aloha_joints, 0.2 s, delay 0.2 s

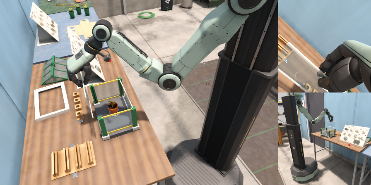R joints 44 27 109 10 -97 -25, 545 -393 298, -1 -15 -99, 95 -30 3, 0, tips 19 47 148, 31 65 149, 8 65 150, -13 52 67. Torso joints 755. Base. Camera 743 343 857, -42 -61 -67, -79 61 -6
[0.776, 0.472, 1.903, 0.178, -1.699, -0.431, 0.00, 0.019, 0.047, 0.148, 0.031, 0.065, 0.149, 0.008, 0.065, 0.150, -0.013, 0.052, 0.067, 0.755, 0.000, 0.000, 0.000]

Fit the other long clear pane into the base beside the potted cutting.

[0.841, 0.431, 1.960, 0.226, -1.731, -0.473, 0.00, 0.021, 0.066, 0.141, 0.029, 0.057, 0.146, 0.007, 0.055, 0.145, -0.013, 0.052, 0.067, 0.755, 0.000, 0.000, 0.000]
